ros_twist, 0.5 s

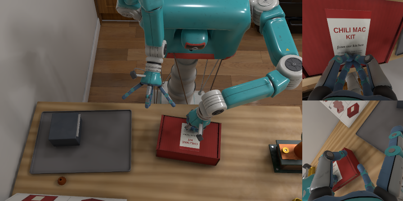R 417 -182 994, 78 -12 -61, -61 8 -79, 39, tips 0 -27 123, 96 0 108, 0 26 123, -96 0 108. L 465 -8 911, -6 -23 -97, 61 -78 15, 5, tips 0 10 123, 8 0 122, 0 -8 122, -10 0 123. Base. Camera 944 -151 1899, -51 -2 -86, -3 100 0

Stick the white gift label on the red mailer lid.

right_twist: {linear: {x: 0.000, y: 0.000, z: 0.000}, angular: {x: 0.00, y: 0.00, z: 0.00}}
right_gripper: {position: 0.040}
right_thumb: {thumb_x: 0.000, thumb_y: 0.000, thumb_z: 0.000}
right_index: {index_x: 0.000, index_y: 0.000, index_z: 0.000}
right_middle: {middle_x: 0.000, middle_y: 0.000, middle_z: 0.000}
right_ring: {ring_x: 0.000, ring_y: 0.000, ring_z: 0.000}
left_twist: {linear: {x: 0.007, y: 0.054, z: 0.114}, angular: {x: 0.00, y: -0.01, z: 0.00}}
left_gripper: {position: 0.010}
left_thumb: {thumb_x: 0.000, thumb_y: 0.005, thumb_z: -0.001}
left_index: {index_x: 0.005, index_y: 0.000, index_z: 0.000}
left_middle: {middle_x: 0.000, middle_y: -0.002, middle_z: 0.000}
left_ring: {ring_x: -0.004, ring_y: 0.000, ring_z: 0.000}
cmd_vel: {linear: {x: 0.000, y: 0.000}, angular: {z: 0.000}}
